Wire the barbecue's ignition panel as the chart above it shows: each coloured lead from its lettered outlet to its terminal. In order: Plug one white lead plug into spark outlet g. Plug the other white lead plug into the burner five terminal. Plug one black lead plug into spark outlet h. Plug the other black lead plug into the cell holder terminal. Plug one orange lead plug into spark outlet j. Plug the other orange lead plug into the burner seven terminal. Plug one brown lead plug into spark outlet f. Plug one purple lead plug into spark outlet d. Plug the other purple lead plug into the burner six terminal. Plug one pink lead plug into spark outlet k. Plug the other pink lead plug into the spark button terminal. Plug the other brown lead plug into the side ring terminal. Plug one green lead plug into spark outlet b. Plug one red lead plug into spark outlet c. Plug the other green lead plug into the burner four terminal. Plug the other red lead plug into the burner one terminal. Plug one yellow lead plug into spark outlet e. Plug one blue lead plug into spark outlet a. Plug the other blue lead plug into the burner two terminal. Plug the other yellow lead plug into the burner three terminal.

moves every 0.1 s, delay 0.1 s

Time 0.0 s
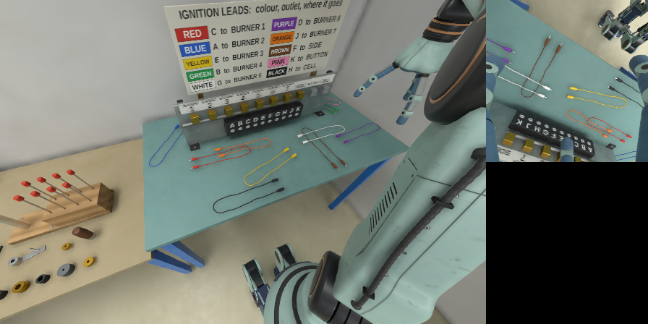C551 R603566353500600499407499462142t500418647i571541647m429541647e556514281

hold
R500498500
R500492500e500492500
R500484500e501484499
R500478501e501479499
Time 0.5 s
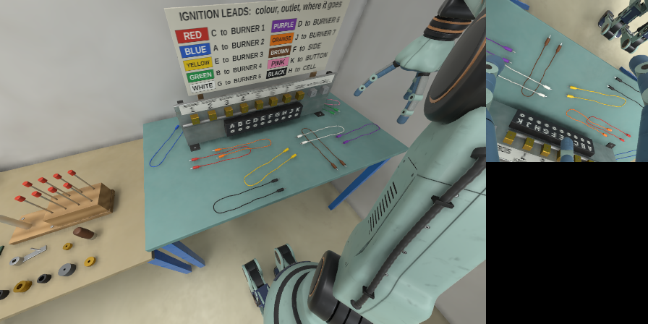C551 R603565354500600500407499462142t500418647i571541647m429541647e556514281

R500474501e501479500
R500474500e501479500
R500476500e501479500
R500479500e500478500
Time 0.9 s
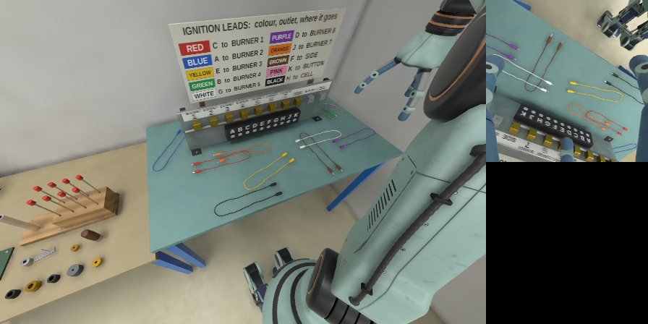C551 R603563354500600500407499462142t500418647i571541647m429541647e556514282

R500479500e500477499
R500480501e500476499
R500480501501500500500e500475499
R500480500e500474498
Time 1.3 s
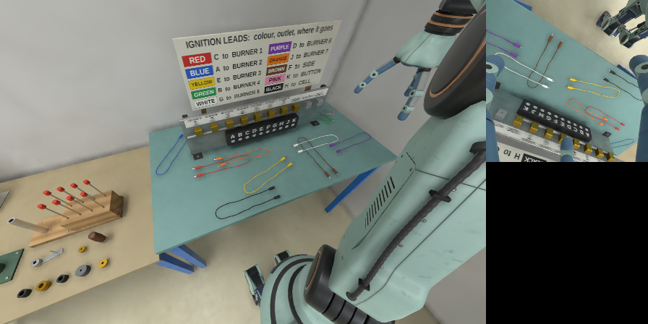C551 R602564355499600500407500462142t500418647i571541647m429541647e556513282

R500482500500500500500e500475499
R500488500e500475499
R500496500499500500500
hold
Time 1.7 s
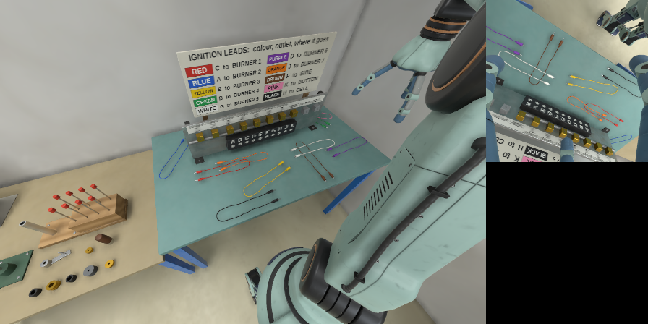C551 R602567355499600500407499462142t500418647i571541647m429541647e556512281

hold
hold
hold
R499500502
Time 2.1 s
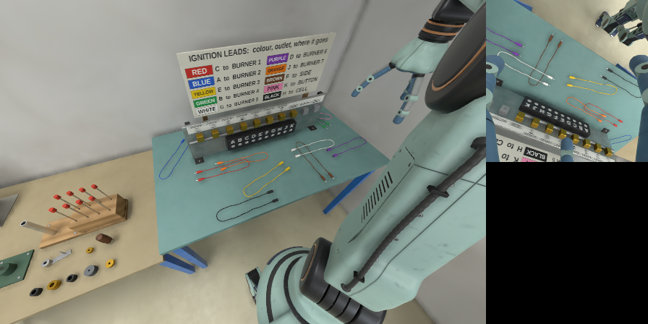C551 R602567355499600499407499462142t500418647i571541647m429541647e556512282

hold
hold
hold
hold
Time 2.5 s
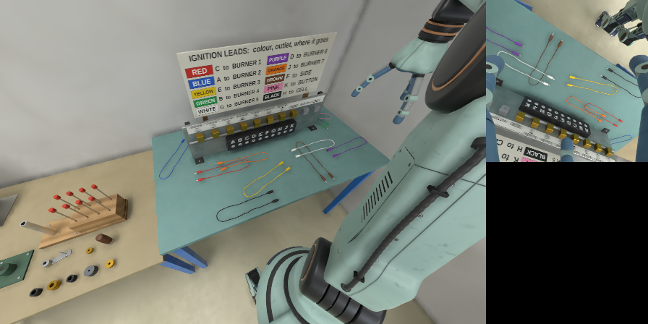C551 R602567355499600499407499462142t500418647i571541647m429541647e556512282

hold
hold
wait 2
R494504506500501501500t500504500i496498500m504498500
R488510512500503503500t500512500i490494500m510494500
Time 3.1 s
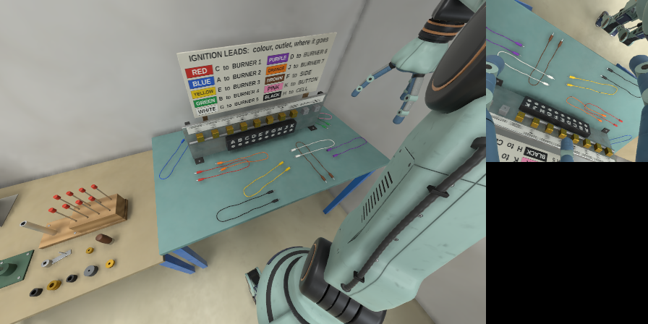C551 R602567355499600499407499462142t500418647i571541647m429541647e556512282

R482525519498507506500i490494500m510494500
R479539523496512508500t500510499i491495499m509495499
R478546524494514509500t500506500i491495500m509495500
R478547523493513509500t500505500i490495500m510495500
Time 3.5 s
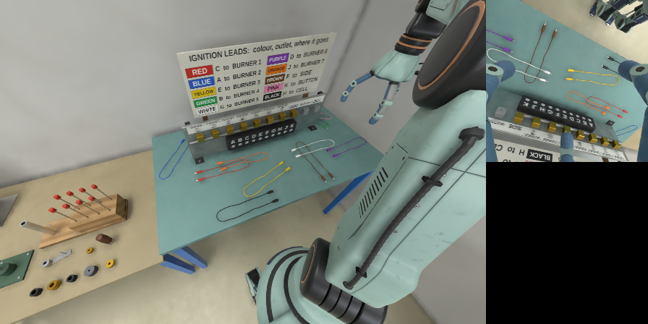C551 R594580364490599496404489475119t500432647i558534647m442534647e559516291

R478548523493513509500t500505500i490494500m510494500
R479548523493513508500t500507500i490494500m510494500
R479548522492513507500t500508500i490494500m510494500
R479549522492514506500t500508500i490494499m510494499
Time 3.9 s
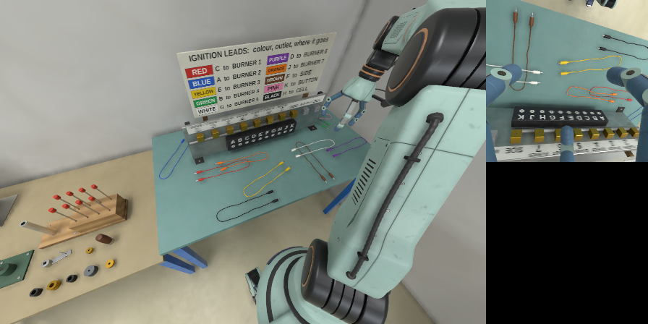C551 R584601373476596487403476497096t500439647i546527647m454527647e563525305

R479549522492514505500t500508500i490494495m510494495
R479549522492513505500t500508500i490494491m510494491
R479549521493513504500t500509500i488493487m512493487
R480549521493513503500t500511496i490494490m510494490
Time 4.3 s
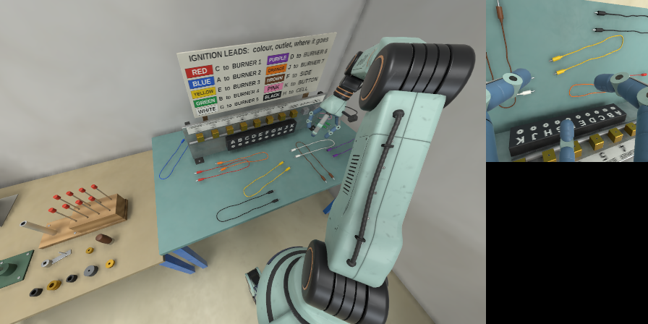C551 R574622382466592480407470520068t500450647i533519640m467519640e565537319

R480549521493514503500t500512492i490495495m510495495
R480548521493514503500t500512489i491495499m509495499
R480549520493513502500t500513490i495497500m505497500
R480550520494513502500t500510494i496497500m504497500
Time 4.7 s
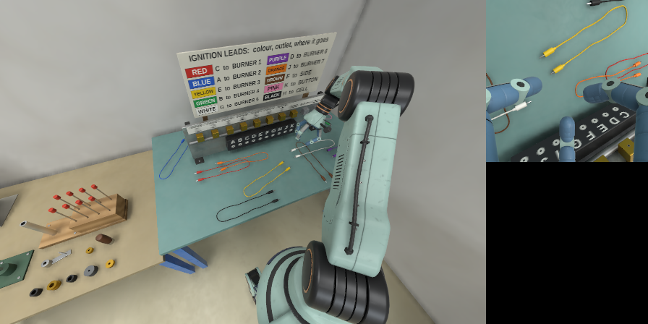C551 R565644391458588477414470542040t500465637i521512633m479512633e566554331

R480550520494513501500t500507497
R481549519495513501500t500505499
R486540515497508501500t500505500
R491529509t500504500
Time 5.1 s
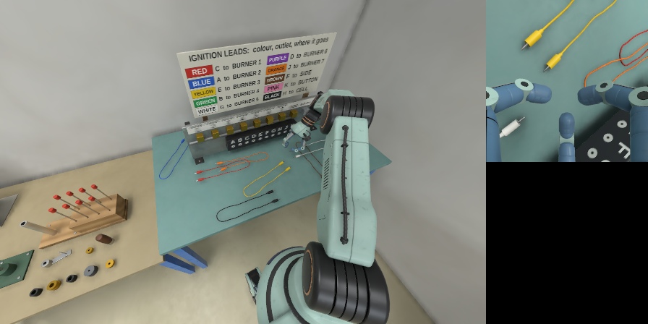C551 R556665399453585477424474559029t500475633i519510633m481510633e565572340

R496515504t500504499i497499499m503499499
R499505502t500502500i500500499m500500499
Rt500501500
R500500500500500500500i501501500m499501500
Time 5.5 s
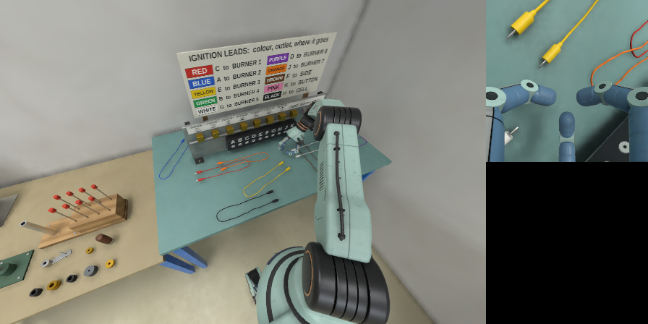C551 R555671401452585477424474560025t500479633i518510632m482510632e565576341

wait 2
B501496500
B501490500
B502483500
B504477500
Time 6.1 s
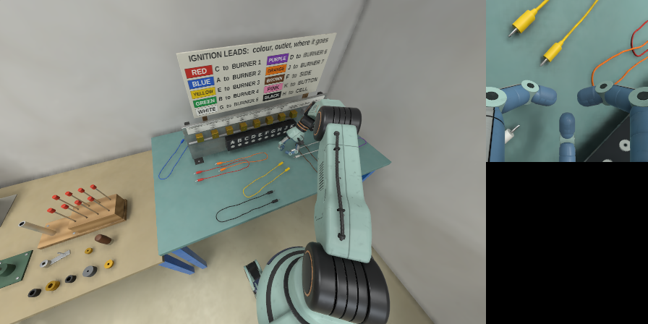C551 R555670401453585477424474560026t500479633i518511632m482511632e567576342

B505472500
B505468500
R501500500 B505467500
B505467500
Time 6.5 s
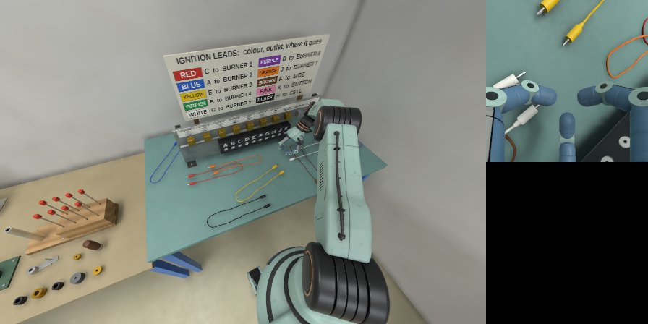C551 R555671401452585477424474560026t500479633i518511632m482511632e567576342

B504468500
B504471500
B504475500
B503481500
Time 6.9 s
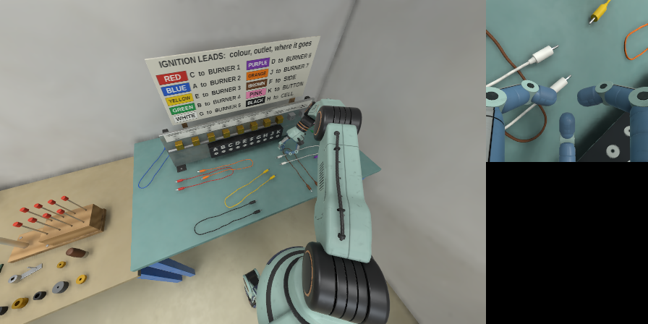C551 R554671401452585477424473560026t500479633i518511632m482511632e566576341

B502487500
hold
hold
hold
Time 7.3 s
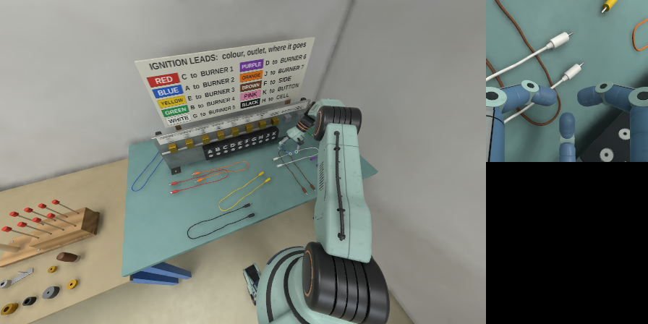C551 R554671401452585477424474560026t500479633i518511632m482511632e564576340

hold
hold
R489507494500498500500
R478514487500497500500
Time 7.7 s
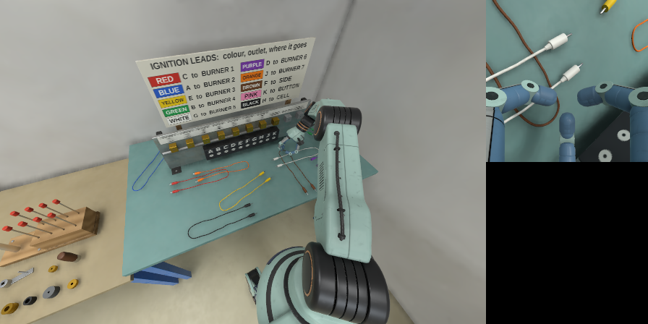C551 R554671401452585477424474560026t500479633i518511632m482511632e564575341

R478517488500497500500
R485517492500497500500
R493516496
R497514498500499500500
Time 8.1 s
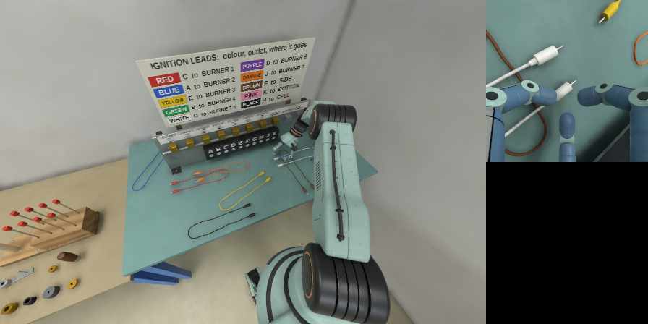C551 R546678396454585475421474556026t500479633i518511632m482511632e560576342

R498511499
R499508500t500501500
R500504500t500503499i497498499m503498499
R500503500t500505500i496498500m504498500
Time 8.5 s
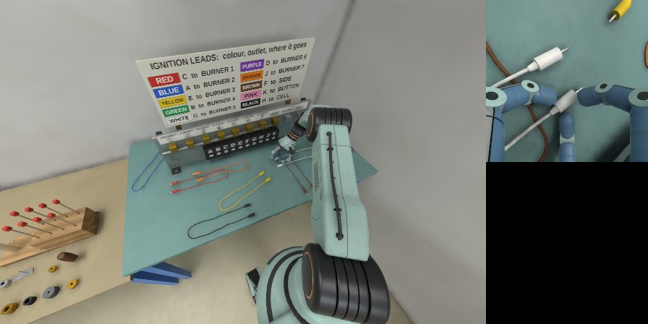C551 R546682396454585474421474556025t500479633i518511632m482511632e560578342

Rt500505500
R499503501t500504500i497498501m503498501
Rt500504500i496498501m504498501
Rt500504500i496497500m504497500
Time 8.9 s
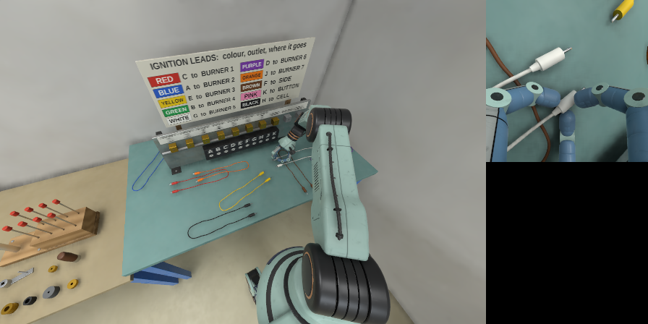C551 R546682396454585474421474556016t500484633i514508633m486508633e560578343

R499500500t500504500i501500500m502498500
R500498500t500501499i497498499m503498498
R500493500t500503498i494496497m506496496
R500489500t500504497i493496496m507495495
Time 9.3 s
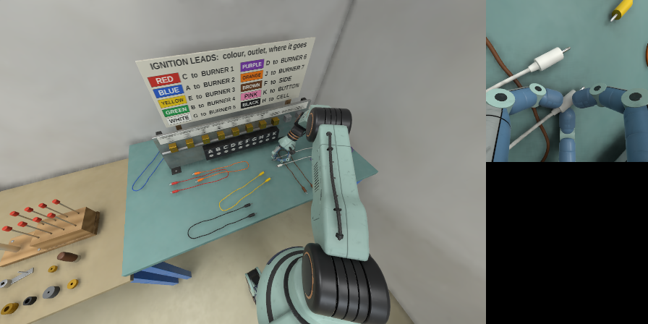C551 R546682395454585475421474556012t500486633i512507632m488508633e560577342

R500486500t500504498i496498498m505496497
R500484500t500504497i497499498m506495495
R500482500t500505497i497499499m507495495
R500484500t500505496i497498498
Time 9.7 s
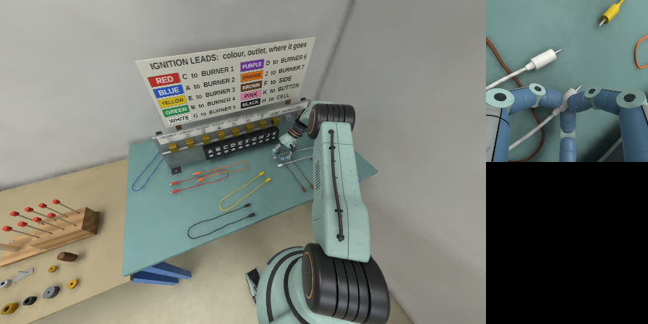C551 R546675396454585475421473555008t500486633i508505630m489508633e560572341

R500490500m507494494
Ri498499499
Ri499499500
R500500500
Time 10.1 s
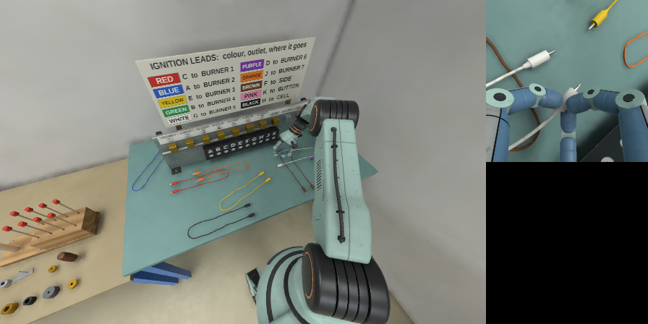C551 R546672396454585475421474556007t500486633i507504628m489508633e560570340

R500499499
R499492499500504502500
R499486499501508505500
R498485497502515509500
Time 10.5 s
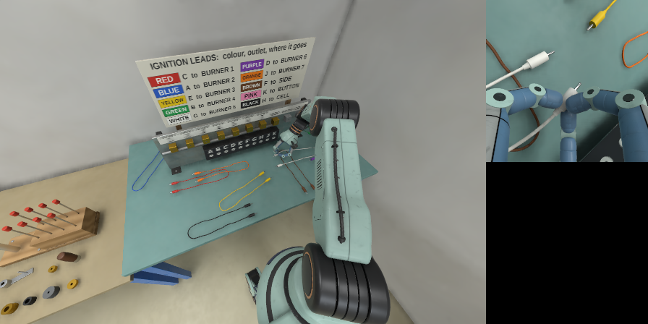C551 R545670395451584477424472559007t500486633i507504629m490508633e561567339

R497489496501521511500
R497492496501524512500t500506496m507493494
R496494496500524512500i499500501m506493494
R495495495499525511500m507492494
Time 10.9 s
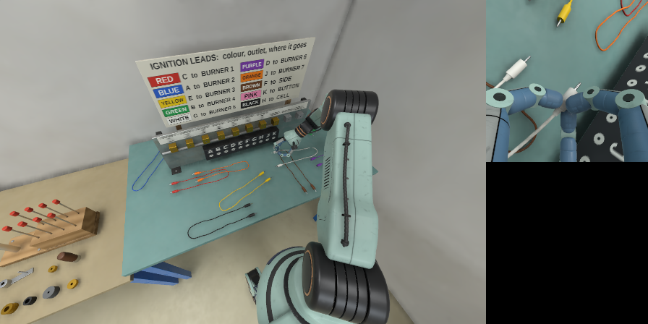C551 R543665394434575496451461578007t500486633i507504629m490508633e565559334

R494497495498525509500m506492494
R493498495497525508500
R493498495496526507500
R492499496496526506500
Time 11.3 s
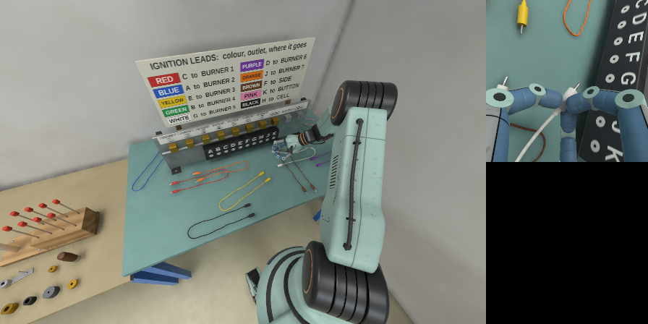C551 R540663393428566521489460591007t500486633i507504629m489508633e566551330

R491500496496526505500
R490500496495525503500i500501501
R489500496494525502500
R488501497494524501500i499500501m507492493
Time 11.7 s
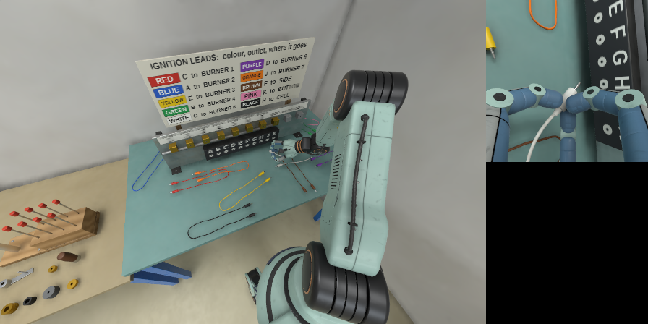C551 R537663392437565543527467590007t500486633i507504629m489508633e560545326

R488501499494523500500i500500501m506492493
R488502500495522499500
R487503500495521499500m507491493
R486503502494520499500
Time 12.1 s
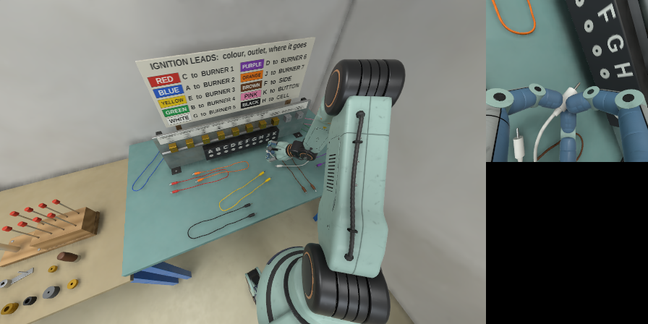C551 R532664392454569556556474579007t500486633i507504629m489508633e551540324

R485503506494519499500
R481504513496516500500t500507495i499500500m507490492
R479506520498513501500t500508495i498499500m508490491
R481506525501507501500t500507496i499500501m507490492
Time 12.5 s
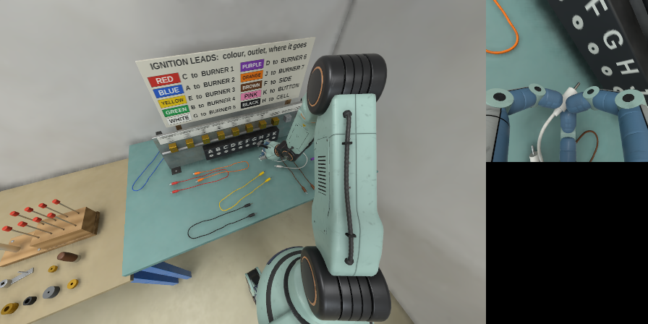C551 R525666396469574560574479564007t500486633i507504629m489508633e541540324

R486505525503501500500t500506496i500501502m507491493
R493503516t500507495i499500501m508490492
R498501506t500508495i498499500m509490491
Rt500507495i499500500m508490491
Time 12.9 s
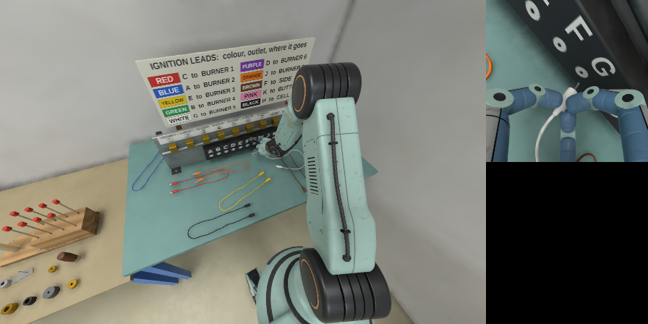C551 R520668404471572563576478561007t500486633i507504629m489508633e539544327

Rt500506496i501501502m506491493
R499499500
R496499500501500500500
R493498499501501500500
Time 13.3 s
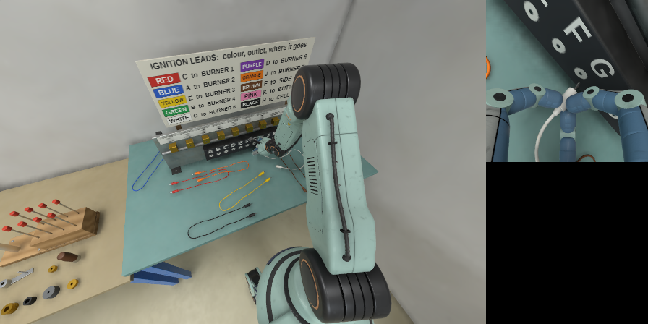C551 R520668404471572563576478561007t500486633i507504630m489507633e538544327

R494499500
R497499503
R499500504
R499500504
